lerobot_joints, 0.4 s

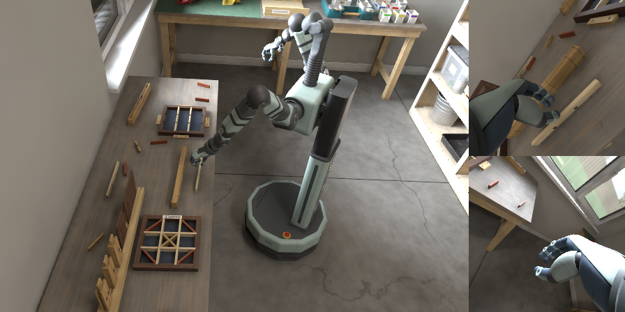R joints 151 -9 -60 125 -56 -6 -21, 424 -367 207, 0 0 -100, 100 0 0, 16, tips 13 25 104, 20 53 105, 5 54 105, -8 34 55. L joints 170 40 -43 129 0 18 -32, 361 477 66, 1 -1 -100, -89 -45 -1, 16, tips 13 -25 104, 20 -54 105, 5 -53 106, -9 -34 56. Torso joints 665. Base. Camera -299 1474 1277, 31 -65 -69, -87 -49 7
{"right_j1.pos": 151.1, "right_j2.pos": -9.0, "right_j3.pos": -60.4, "right_j4.pos": 124.6, "right_j5.pos": -56.2, "right_j6.pos": -6.1, "right_j7.pos": -21.1, "right_grip.pos": 20, "right_thumb_x.pos": 12.6, "right_thumb_y.pos": 25.0, "right_thumb_z.pos": 104.0, "right_index_x.pos": 19.7, "right_index_y.pos": 53.5, "right_index_z.pos": 105.0, "right_middle_x.pos": 5.1, "right_middle_y.pos": 53.6, "right_middle_z.pos": 104.9, "right_ring_x.pos": -8.3, "right_ring_y.pos": 33.8, "right_ring_z.pos": 55.2, "left_j1.pos": 169.9, "left_j2.pos": 40.1, "left_j3.pos": -43.3, "left_j4.pos": 128.8, "left_j5.pos": 0.3, "left_j6.pos": 18.4, "left_j7.pos": -32.4, "left_grip.pos": 20, "left_thumb_x.pos": 12.6, "left_thumb_y.pos": -25.2, "left_thumb_z.pos": 104.2, "left_index_x.pos": 19.8, "left_index_y.pos": -53.9, "left_index_z.pos": 104.9, "left_middle_x.pos": 5.0, "left_middle_y.pos": -53.1, "left_middle_z.pos": 105.7, "left_ring_x.pos": -8.5, "left_ring_y.pos": -34.0, "left_ring_z.pos": 55.5, "t1.pos": 664.7, "forward.pos": 0.0, "left.pos": 0.0, "turn_left.pos": 0.0}

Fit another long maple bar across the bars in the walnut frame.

{"right_j1.pos": 151.0, "right_j2.pos": -9.0, "right_j3.pos": -60.3, "right_j4.pos": 124.7, "right_j5.pos": -56.1, "right_j6.pos": -6.0, "right_j7.pos": -21.2, "right_grip.pos": 20, "right_thumb_x.pos": 12.7, "right_thumb_y.pos": 25.0, "right_thumb_z.pos": 103.9, "right_index_x.pos": 19.7, "right_index_y.pos": 53.0, "right_index_z.pos": 105.0, "right_middle_x.pos": 5.1, "right_middle_y.pos": 53.1, "right_middle_z.pos": 104.9, "right_ring_x.pos": -8.6, "right_ring_y.pos": 33.4, "right_ring_z.pos": 55.5, "left_j1.pos": 168.8, "left_j2.pos": 39.0, "left_j3.pos": -47.9, "left_j4.pos": 128.0, "left_j5.pos": -5.6, "left_j6.pos": 17.1, "left_j7.pos": -35.0, "left_grip.pos": 20, "left_thumb_x.pos": 12.5, "left_thumb_y.pos": -24.6, "left_thumb_z.pos": 104.2, "left_index_x.pos": 19.8, "left_index_y.pos": -53.3, "left_index_z.pos": 105.3, "left_middle_x.pos": 4.9, "left_middle_y.pos": -53.2, "left_middle_z.pos": 105.7, "left_ring_x.pos": -8.5, "left_ring_y.pos": -34.0, "left_ring_z.pos": 55.6, "t1.pos": 665.4, "forward.pos": 0.0, "left.pos": 0.1, "turn_left.pos": 0.0}
